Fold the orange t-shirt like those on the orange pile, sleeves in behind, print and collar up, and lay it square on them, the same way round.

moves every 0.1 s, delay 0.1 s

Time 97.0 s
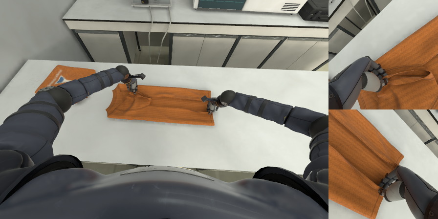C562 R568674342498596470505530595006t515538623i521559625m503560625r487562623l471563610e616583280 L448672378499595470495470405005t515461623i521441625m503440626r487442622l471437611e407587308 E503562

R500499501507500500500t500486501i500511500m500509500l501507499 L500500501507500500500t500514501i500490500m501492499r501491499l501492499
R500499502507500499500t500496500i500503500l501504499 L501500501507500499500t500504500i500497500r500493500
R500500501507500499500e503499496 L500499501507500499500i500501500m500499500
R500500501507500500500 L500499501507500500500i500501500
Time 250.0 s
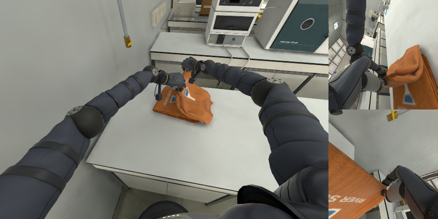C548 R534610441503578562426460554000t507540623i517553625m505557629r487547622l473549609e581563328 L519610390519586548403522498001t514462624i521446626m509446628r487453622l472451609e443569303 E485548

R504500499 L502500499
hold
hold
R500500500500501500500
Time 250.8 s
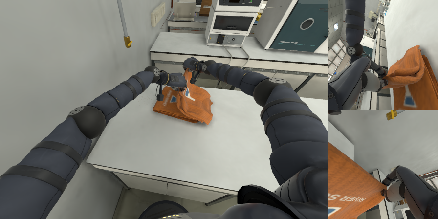C548 R535610441503578562426460554000t507540623i517553625m505557629r487547622l473549609e582563327 L520610390519585549403523499001t514462624i521446626m509446628r487453622l472451609e444569303 E485548

R500500499
hold
R500499500e501499500 Le499501501
Re501500500
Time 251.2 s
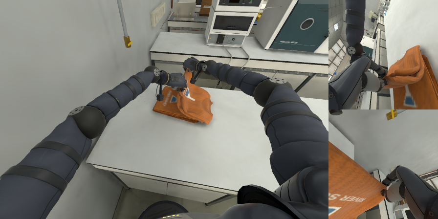C548 R535610440503578562426460554000t507540623i517553625m505557629r487547622l473549609e582563327 L520610390519585549403523499001t514462624i521446626m509446628r487453622l472451609e444569303 E485548

L500499500
R500498500e502502500 Le498504501
Re503503500 Le497506501
Re503505500 L499499499e496507502
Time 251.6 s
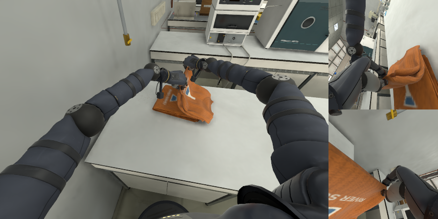C548 R535606440503578562426460554000t507540623i517553625m505557629r487547622l473549609e583559327 L520606390519585548403523499001t514462624i521446626m509446628r487453622l472451609e443566304 E485548

Re502505500 Le497506501
Re502506500 Le498507501
Re502506500 Le498507502
Re502508500 Le497508502
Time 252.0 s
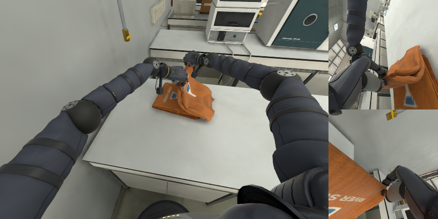C548 R535600440503578562426460554000t507540623i517553625m505557629r487547622l473549609e584556327 L520600390519585549403523499001t514462624i521446626m509446628r487453622l472451609e442564304 E485548

Re503510499 Le498508502
Re502510499 Le498508501
Re502509499 Le499508501
Re501509499 Le500508501
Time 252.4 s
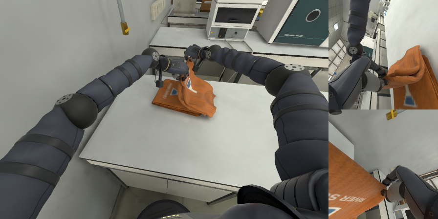C548 R535591440503578562426460554000t507540623i517553625m505557629r487547622l473549609e585551327 L519591390519585549403523499001t514462624i521446626m509446628r487453622l472451609e441558305 E485548

Re501509500 Le500507501
Re500510500 Le500507501
Re500512499 Le501509501
Re500513499 Le502509500
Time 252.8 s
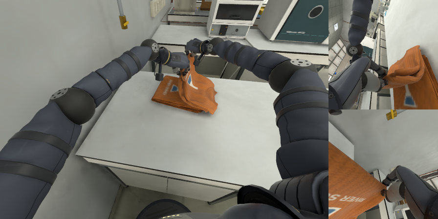C548 R535585440503578562426460554000t507540623i517553625m505557629r487547622l473549609e585548327 L520585390519585549403523499001t514462624i521446626m509446628r487453622l472451609e441555305 E485548

Re500513499 Le502509500
Re499513500 Le503509500
Re499514500 Le503510500
Re499513500 Le503509500
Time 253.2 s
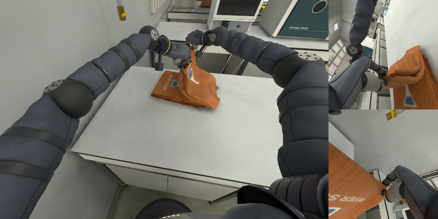C548 R535573440503578562426460554000t507540623i517553625m505557629r487547622l473549609e586542326 L520573390519585548403523499001t514462624i521446626m509446628r487453622l472451609e442548305 E485548

Re498510500 Le503507499
Re498511500 Le504507499
Re498513500 Le505508499
R500500500e497512500 Le505508499
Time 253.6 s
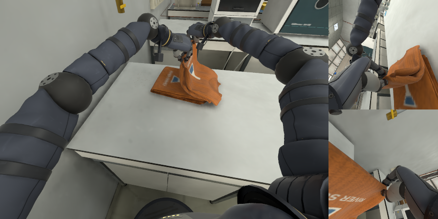C548 R535565440503578562426460554000t507540623i517553625m505557629r487547622l473549609e585539326 L519565390519585549403523499001t514462624i521446626m509446628r487453622l472451609e444544305 E485548

Re497510500 Le505507499
Re498508500 Le504505499
Re498506500 L500500499e503504499
hold
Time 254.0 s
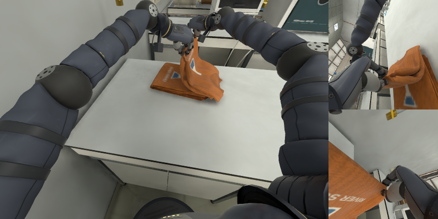C548 R535558440503578562426460554000t507540623i517553625m505557629r487547622l473549609e584537326 L519558390519585548403523499001t514462624i521446626m509446628r487453622l472451609e446540304 E485548

hold
R499500500e499503500 L500500500e501502500
Re499504500
hold
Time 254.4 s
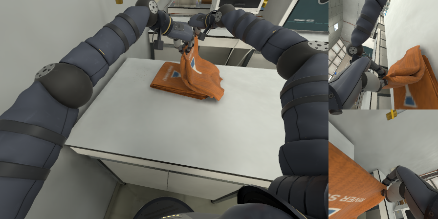C548 R535557440503578562426460554000t507540623i517553625m505557629r487547622l473549609e584536326 L520557390519585549403523499001t514462624i521446626m509446628r487453622l472451609e447539304 E485548

hold
hold
hold
hold
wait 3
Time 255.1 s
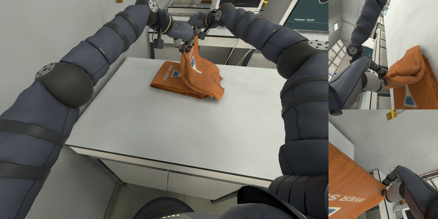C548 R535556440503578562426460554000t507540623i517553625m505557629r487547622l473549609e583536326 L520556390519585549403523499001t514462624i521446626m509446628r487453622l472451609e447539304 E485548

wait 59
L499500500
R498502501 L497502501
R495505502500501500500 L495505501e495499501
R492507504 L492507502500500501500e493498500
R491507504501500500500 L491507503e496499501
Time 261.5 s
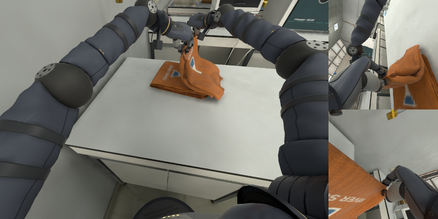C548 R534557441504578562427460555000t506540623i517553625m505557629r487547622l473549609e583537327 L519557391519585549403523499001t514462624i521446626m509446628r487453622l472451609e446539304 E485548

R491508504 L491508504500500501500e497501500
R491510504501501500500 L491509504500499501500e496502501
R490510505 L490509504500499501500e495501501
R490510505 L489510504500500501500
